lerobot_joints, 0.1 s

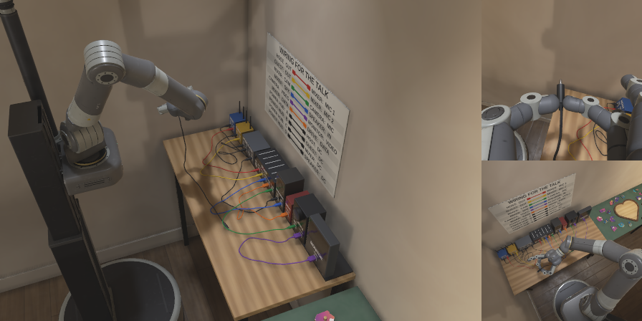R joints 65 30 64 130 24 66 -64, 418 180 417, -12 87 -47, 98 19 10, 4, tips 0 -15 158, 30 94 176, 0 12 161, -30 95 177. Torso joints 924. Base. Camera 155 -1349 1382, 26 72 -64, 94 -35 -1
{"j1.pos": 64.7, "j2.pos": 30.3, "j3.pos": 63.5, "j4.pos": 130.3, "j5.pos": 23.8, "j6.pos": 66.0, "j7.pos": -64.5, "grip.pos": 2, "thumb_x.pos": 0.0, "thumb_y.pos": -15.5, "thumb_z.pos": 158.1, "index_x.pos": 30.3, "index_y.pos": 94.5, "index_z.pos": 176.0, "middle_x.pos": 0.0, "middle_y.pos": 11.6, "middle_z.pos": 161.1, "ring_x.pos": -30.3, "ring_y.pos": 94.8, "ring_z.pos": 176.6, "t1.pos": 924.1, "forward.pos": 0.0, "left.pos": 0.0, "turn_left.pos": 0.0}

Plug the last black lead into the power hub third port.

{"j1.pos": 58.0, "j2.pos": 30.4, "j3.pos": 65.3, "j4.pos": 130.9, "j5.pos": 34.4, "j6.pos": 57.4, "j7.pos": -61.3, "grip.pos": 0, "thumb_x.pos": 0.0, "thumb_y.pos": 0.9, "thumb_z.pos": 146.6, "index_x.pos": 30.3, "index_y.pos": 94.0, "index_z.pos": 176.6, "middle_x.pos": 0.0, "middle_y.pos": -14.4, "middle_z.pos": 143.0, "ring_x.pos": -30.3, "ring_y.pos": 94.1, "ring_z.pos": 176.6, "t1.pos": 924.1, "forward.pos": 0.0, "left.pos": 0.0, "turn_left.pos": 0.0}
